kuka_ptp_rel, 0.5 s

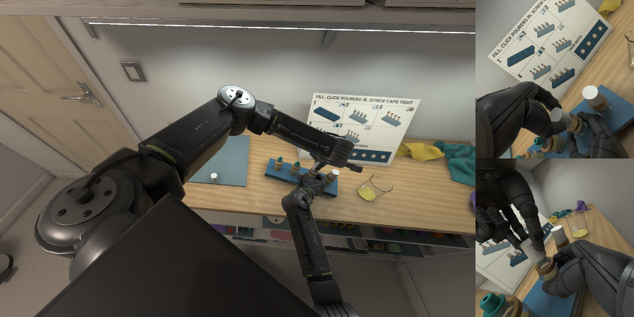R joints 15 -1 -42 83 -54 -60 145, 579 -2 908, 80 40 -45, 45 -89 0, 29, tips 12 18 104, 19 60 105, 5 59 105, -8 35 47, -18 35 43. L joints 85 12 -106 83 48 -73 97, 587 2 974, 0 0 -100, -97 -22 0, 19, tips 12 -21 104, 19 -52 106, 6 -53 105, -9 -36 47, -18 -35 43. Torso joints 814. Base. Head 36 52. Camera 114 44 1477, 50 36 -79, 59 -81 0

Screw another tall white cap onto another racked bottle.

R: GRIP(14.0)
L: PTP_REL {A1 -0.10, A2 0.08, A3 0.03, A4 -0.10, A5 -0.09, A6 0.10, A7 -0.11}
L: GRIP(3.9)
